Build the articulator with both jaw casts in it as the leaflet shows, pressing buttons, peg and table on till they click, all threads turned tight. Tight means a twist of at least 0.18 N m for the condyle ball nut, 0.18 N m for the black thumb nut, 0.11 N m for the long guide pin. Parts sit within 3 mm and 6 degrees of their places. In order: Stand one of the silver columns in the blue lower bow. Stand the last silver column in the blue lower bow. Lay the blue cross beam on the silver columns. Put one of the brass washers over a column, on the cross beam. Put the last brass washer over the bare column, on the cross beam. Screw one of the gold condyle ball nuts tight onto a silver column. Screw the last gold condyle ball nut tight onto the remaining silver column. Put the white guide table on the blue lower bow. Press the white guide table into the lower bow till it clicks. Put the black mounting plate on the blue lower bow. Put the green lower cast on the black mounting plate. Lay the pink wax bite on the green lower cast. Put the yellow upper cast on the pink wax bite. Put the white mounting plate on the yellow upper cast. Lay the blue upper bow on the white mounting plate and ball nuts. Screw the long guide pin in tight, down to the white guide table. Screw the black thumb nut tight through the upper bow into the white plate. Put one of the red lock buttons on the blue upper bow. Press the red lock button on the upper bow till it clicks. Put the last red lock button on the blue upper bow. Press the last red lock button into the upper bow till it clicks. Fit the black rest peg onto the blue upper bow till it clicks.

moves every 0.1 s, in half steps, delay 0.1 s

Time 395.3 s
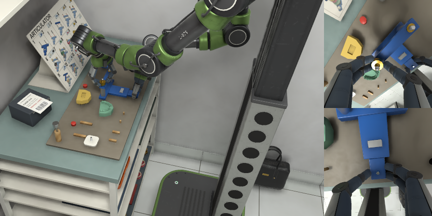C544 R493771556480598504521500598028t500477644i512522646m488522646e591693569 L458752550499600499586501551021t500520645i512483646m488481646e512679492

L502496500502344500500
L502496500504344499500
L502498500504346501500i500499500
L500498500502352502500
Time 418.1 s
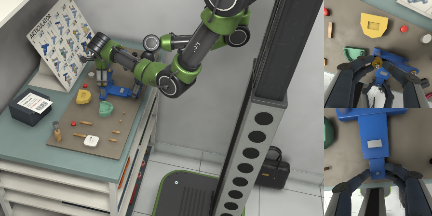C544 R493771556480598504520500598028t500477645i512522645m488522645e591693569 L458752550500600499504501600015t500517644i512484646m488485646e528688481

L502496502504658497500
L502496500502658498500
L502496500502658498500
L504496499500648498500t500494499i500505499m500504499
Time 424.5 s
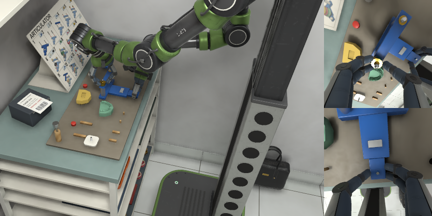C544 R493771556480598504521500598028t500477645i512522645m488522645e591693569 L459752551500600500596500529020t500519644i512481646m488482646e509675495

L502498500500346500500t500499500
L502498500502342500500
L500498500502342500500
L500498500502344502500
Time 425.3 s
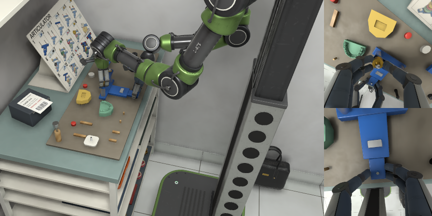C544 R493771556480598504521500598028t500477645i512522645m488522645e591693569 L458752550501600498463502593020t500520645i512481646m488482646e530689480

L500496502502472502500t500492498i500506499m500506499
L504498501500536500500t500490497i500507498m500507498
L504500499500590500500t500492497
L504500499500626500500t500492498i500508498m500507498
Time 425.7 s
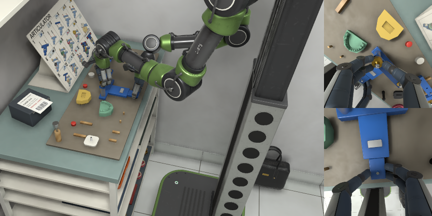C544 R493771556480598504520500598028t500477645i512522645m488522645e591693569 L458752550500600499452501587017t500517644i512482646m488484646e532690479

L502498500502644500500t500493498m500504499
L502498500504654499500t500492498m500504499
L502498500504658499500i500508497
L502498502504658497500
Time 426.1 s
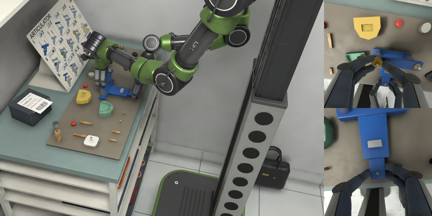C544 R493771556480598504520500598028t500477645i512522645m488522645e591693569 L459752550499600498525502597015t500517644i512484646m488486645e525687482

L504498499502658498500t500492497
L504496499502658498500
L504496499501650496500t500494498i500505498m500503499
L504496499499612496500t500498499i500502499m500500501
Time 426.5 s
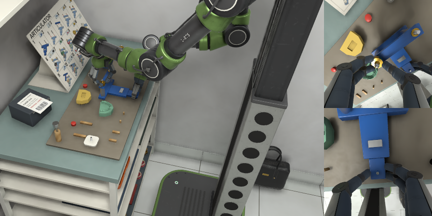C544 R493771556480598504521500598028t500477645i512522645m488522645e591693569 L459753550498600500590502545015t500517644i512482646m488488645e513680491

L504494501499558496500t500501500i500501500m500496501
L505496503500480498500t500503500i500501500m500494501
L504496501500416498500
L504498499500372500500i500501499
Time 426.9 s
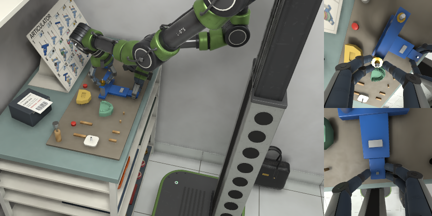C544 R493771556480598504521500598028t500477645i512522645m488522645e591693569 L459752550499600500598501520019t500519644i512480647m488485646e508675496

L504498499500352500500
L502498500502346500500
L502496500502344500500
L502498498502344500500t500499500
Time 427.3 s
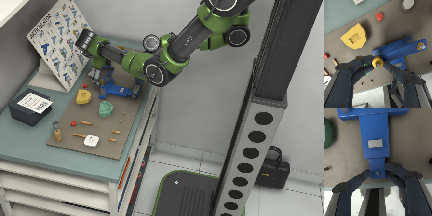C544 R493771556480598504521500598028t500477645i512522645m488522645e591693569 L458753551499600499555502584021t500520644i512481646m488483645e517683488

L500498500502344500500
L500498500504350501500
L500496500505358503500t500501501i500501501m500500501
L500496500505392503500t500502501i500503501m500501501
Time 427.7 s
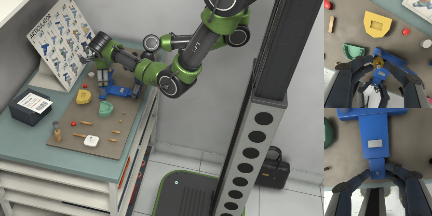C544 R493771556480598504521500598028t500477645i512522645m488522645e591693569 L458753550501600498474502597021t500521645i512481646m488483645e529689481

L500496502503432504500
L502498502502498502500t500496499i500501500m500501500
L502500502500560500500t500492497i500503498m500505498
L504500499500606500500t500488496i500506497m500508497
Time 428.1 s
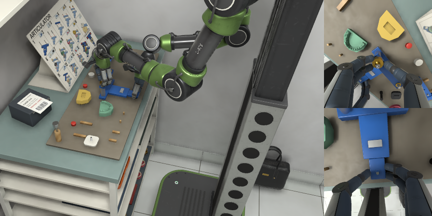C544 R493771556480598504521500598028t500477645i512522645m488522645e591693569 L458752550500600499446500584020t500521645i512483647m488483647e533690479

L504498499500636500500t500491497i500505498m500506498
L502498500502648500500
L502496502504656499500t500491497i500507498
L502496502504658497500
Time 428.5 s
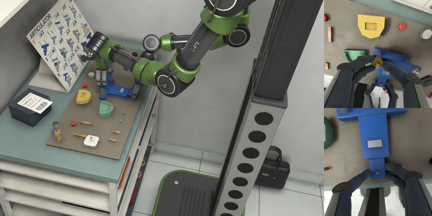C544 R493771556480598504521500598028t500477645i512522645m488522645e591693569 L459753550499600498513502599016t500518644i512484646m488487645e527688482

L502496500504660497500
L500496500502660498500i500511497
L500496502502658498500t500493498i500513495
L504494499499634496500t500496499i500505498m500501500
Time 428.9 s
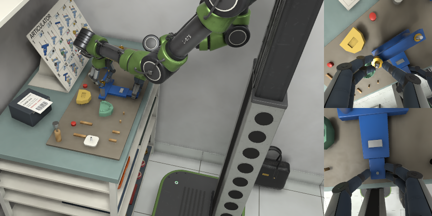C544 R493771556480598504521500598028t500477645i512522645m488522645e591693569 L459753550498600500584502555015t500517644i512482646m488488645e515681489

L504494501499592496500t500499500i500498500m500501500
L505494503499526496500t500501500i500497500m500498500
L503496504500452498500t500502500
L501496504500396500500
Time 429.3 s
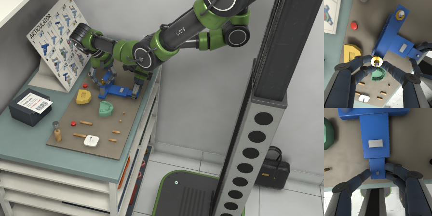C544 R493771556480598504521500598028t500477645i512522645m488522645e591693569 L459753550500600500599500514016t500517644i512478647m488489644e508675496

L500496502500362500500t500501500
L502496502500348500500t500499500i500501500m500499500
L502496502502344500500
L502496500502344500500t500497499
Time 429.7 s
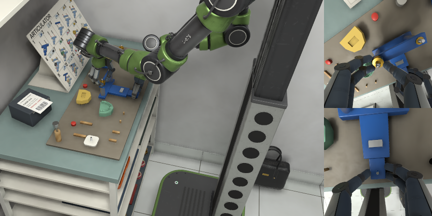C544 R493771556480598504521500598028t500477645i512522645m488522645e591693569 L458753551499600499565502576020t500520645i512479646m488487645e515681489

L502496500502344502500t500497499
L500498498502346502500t500496499
L500498498502352502500
L500498500505370503500t500501501i500505500m500496502
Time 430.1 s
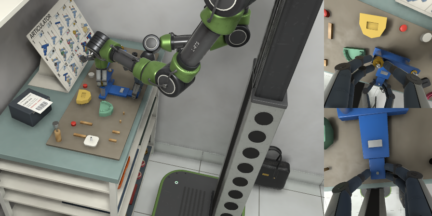C544 R493771556480598504521500598028t500477645i512522645m488522645e591693569 L458752551501600498486502599020t500520645i512479646m488486645e527688482

L500496500505408503500t500502501
L500498500503444504500t500501500i500500499m500498501
Lt500496499i500501499m500503499
Lt500492497i500503498m500506498
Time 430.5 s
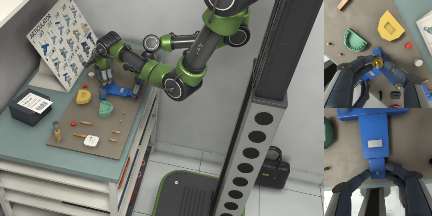C544 R493771556480598504521500598028t500477645i512522645m488522645e591693569 L458752550500600500440500580021t500521645i512482646m488482647e533690479

L502498500t500490497i500506498m500508497
L502498500
Lt500495498i500503499m500506498
Lt500496499
L502498500500504500500t500493498i500505499m500508498
L502498500500512500500t500487495i500509497m500513496
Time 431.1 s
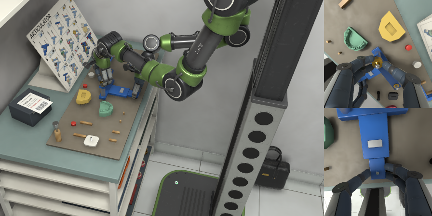C544 R493771556480598504521500598028t500477645i512522645m488522645e591693569 L458752551500600500438500578017t500518644i512484645m488484646e533690479

L502498500500522500500t500484494i500511497m500514495
L502498500500528500500t500483493i500512496m500515494
L502498500500530500500t500481492i500514495m500516494
L502498498500532500500t500479490i500516493m500518492
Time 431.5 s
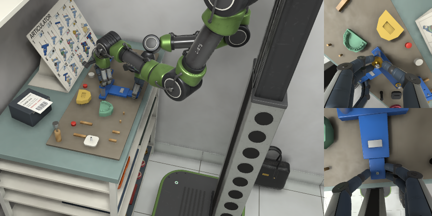C544 R493771556480598504521500598028t500477645i512522645m488522645e591693569 L458752551500600499445500584015t500517644i512484646m488485646e533690479

L504498497500530500500t500477489i500518492m500519491
L502498498500526500500
L502500498500520500500t500479490i500519492m500518492
L499504496500514500500t500484493i500517493m500514494
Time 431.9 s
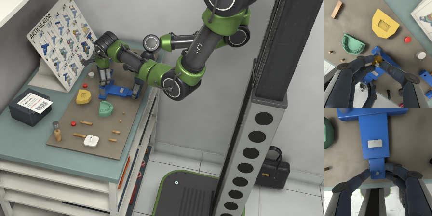C544 R493771556480598504521500598028t500477645i512522645m488522645e591693569 L459752551500600500459500591007t500511642i512484645m488489644e532690480

L499504496500512500500
L499506496500510500500
L499506496500514500500
L499506496500518500500t500483492i500517494m500514494
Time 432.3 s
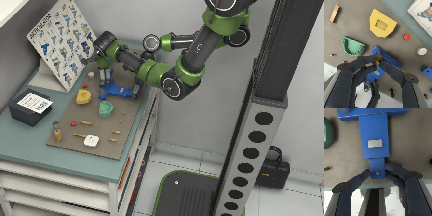C544 R493771556480598504521500598028t500477645i512522645m488522645e591693569 L459751551500600500466500594006t500511642i512485645m488490645e531690480

L499506496500524500500
L498506498500522500500
L498506498500518500500
L497506496500514500500
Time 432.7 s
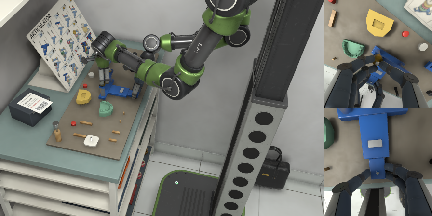C544 R493771556480598504521500598028t500477645i512522645m488522645e591693569 L459751551500600500476500597005t500511642i512485645m488493644e530689480

L497506496500512500500
L497506496500510500500
L497508496500512500500
L497508496500518500500
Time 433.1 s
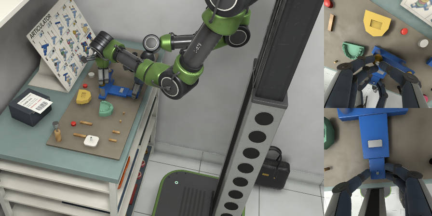C544 R493771556480598504521500598028t500477645i512522645m488522645e591693569 L459751551500600500483500598003t500511642i512485645m488495643e529689480

L497508496500526500500t500485492i500516494m500507495
L498508498500530500500
L498508498500532500500t500486493m500505497
L498508498500532500500t500485492i500517494
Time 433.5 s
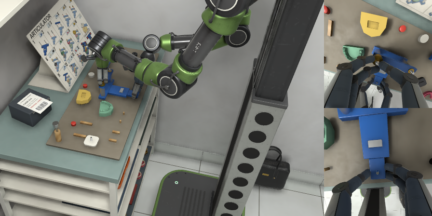C544 R493771556480598504521500598028t500477645i512522645m488522645e591693569 L459751551500600500494500600002t500510642i512484645m488498641e528688481

L500508498500532500500
L500508498500532500500
L499506496500532500500
L501506496500532500500
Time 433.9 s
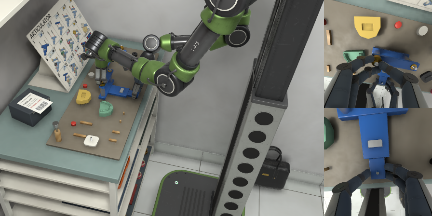C544 R493771556480598504521500598028t500477645i512522645m488522645e591693569 L459751551499600500511500599001t500509641i512483645m488500640e526688482

Rt500524490i500482494m500481493 L501506496500532498500
L503506495500532498500
L503506495500532498500
L505506495500532498500
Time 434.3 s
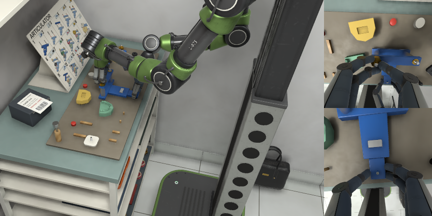C544 R493771556480598504521500598028t500477645i512522645m488522645e591693569 L458751551499600500530500595000t500510641i512484645m488501640e522686484

L505506495500532498500
L505506495500532498500
L505506495500532498500
L505506495500532498500
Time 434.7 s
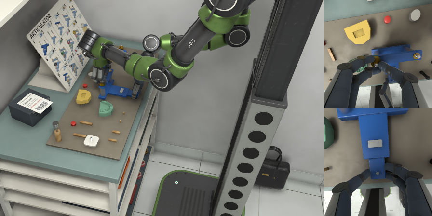C544 R493771556480598504521500598028t500477645i512522645m488522645e591693569 L458751551499600500544500590000t500509641i512484645m488501640e521685485

L505506493500534500500
L505506493498534498500
L505506493498532498500t500488494
L505506493498532498500t500488495i500516494m500499501
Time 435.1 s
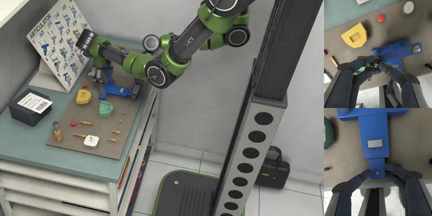C544 R493771556480598504521500598028t500477645i512522645m488522645e591693569 L458751551499600501560500580000t500509641i512485645m488502639e518684487

L505506493498532498500
L505506493498532498500t500490495i500514494m500498501
L505506493498532498500t500491496i500513495m500497501
L505506493498532498500t500493497i500512496m500496502
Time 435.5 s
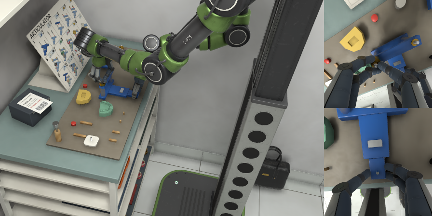C544 R493771556480598504521500598028t500477645i512522645m488522645e591693569 L459751551499600501573500569000t500508641i512485645m488502640e515682489

L503506493498532498500t500494498i500511496m500495503
L503506493498532500500
L503506493500534500500t500495498
L503508493500534500500i500510496m500494502
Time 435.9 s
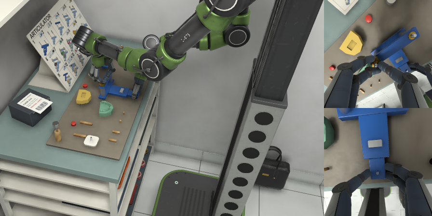C544 R493771556480598504521500598028t500477645i512522645m488522645e591693569 L459751551499600500583500556000t500509641i512485646m488501640e513680491

L503508493498532498500t500496499i500509497m500494503
L503508493498532498500
L503508493498532498500t500495498
L503508493498532498500
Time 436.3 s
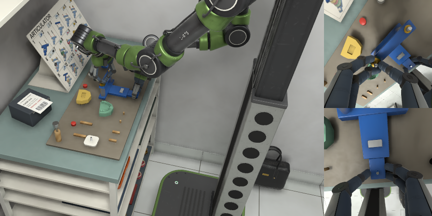C544 R493771556480598504521500598028t500477645i512522645m488522645e591693569 L459751551499600501592500540000t500509642i512484646m488501640e511678493

L503508493498532500500
L503508495498532500500t500496499i500509497
L503508495498530500500
hold
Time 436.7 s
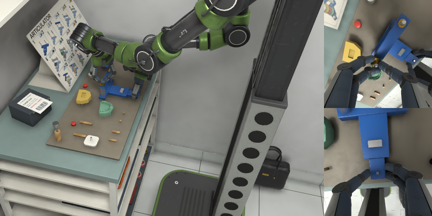C544 R493771556480598504521500598028t500477645i512522645m488522645e591693569 L459751551500600501597500524000t500509641i512484646m488500641e509676495

L501508496498512500500
Lt500498499i500508497m500494502
Li500507498m500494503
Lt500499500
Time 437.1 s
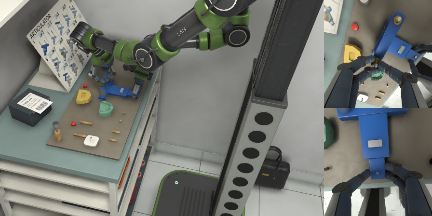C544 R493771556480598504521500598028t500477645i512522646m488522645e591693569 L459751551500600501599500515000t500508641i512485646m488500641e508675496

Lt500498499i500508497
L502500500500500500500t500496499i500509497m500495502
hold
hold
hold
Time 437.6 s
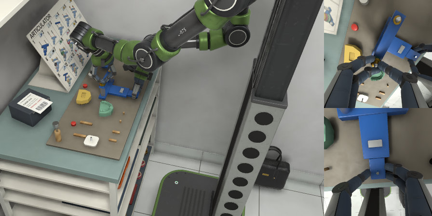C544 R493771556480598504521500598028t500477645i512522646m488522645e591693569 L459751551500600501599500514000t500508641i512484646m488500640e508675496

L502498500500500500500
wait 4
Lt500499499i500507497m500493503
Lt500506502i500501499m500487505
Lt500512504i500497501m500481506
L502500498t500512504i500496501m500480506
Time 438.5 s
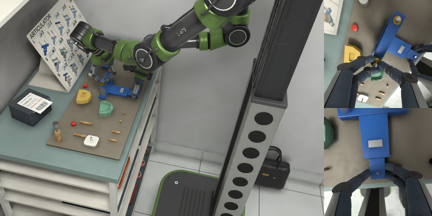C544 R493771556480598504521500598028t500477645i512522646m488522645e591693569 L459751551500600501599500514003t500511642i512484646m488497641e508675496

Li500495501m500481505
Li500497501m500483505
Li500499500m500483504
L501504496500496500500t500501500m500483504
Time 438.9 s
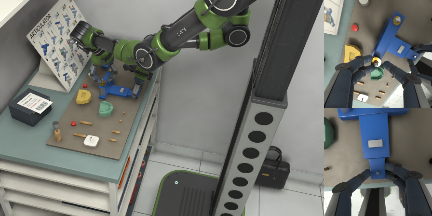C544 R493771556480598504521500598028t500477645i512522646m488522645e591693569 L459750551500600501599500514021t500521646i512480647m488486644e508675496

L499508496498462500500m500483505
L499512494498418498500m500492503
L499508496500380498500m500505499
L504504497500360498500m500509498
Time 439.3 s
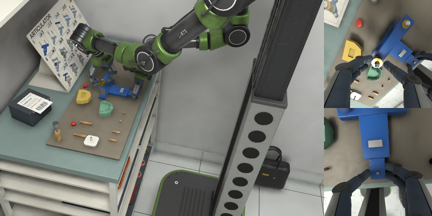C544 R493771556480598504521500598028t500477645i512522646m488522645e591693569 L458752551499600500589501546028t500521646i512480647m488471649e511678492

L504500497502354500500m500508498
L502496500502350500500
L502496500502350500500
L500496500502350500500
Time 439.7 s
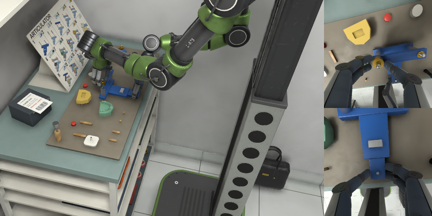C544 R493771556480598504521500598028t500477645i512522646m488522645e591693569 L458752550500600499538501593025t500522646i512480647m488479647e520685485

L500498500502354502500
L500498500502358502500i500501500m500501500
L500496502505384503500i500504500m500505500
L501496504505422503500
